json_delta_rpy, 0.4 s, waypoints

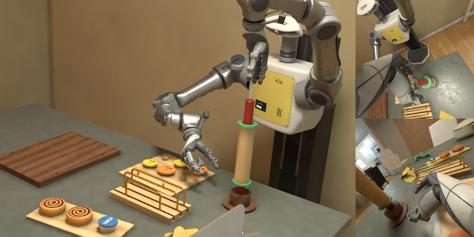R 641 209 85, -14 87 -47, 99 14 -3, 39, tips 12 13 134, 16 88 135, 7 47 80, -11 43 71. L 615 350 432, 30 17 -94, 82 45 35, 69, tips 12 -8 134, 25 -94 136, 7 -94 135, -11 -94 131. Base. Camera 1722 1375 822, -59 -73 -34, -79 61 5

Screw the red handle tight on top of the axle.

{"done": true}
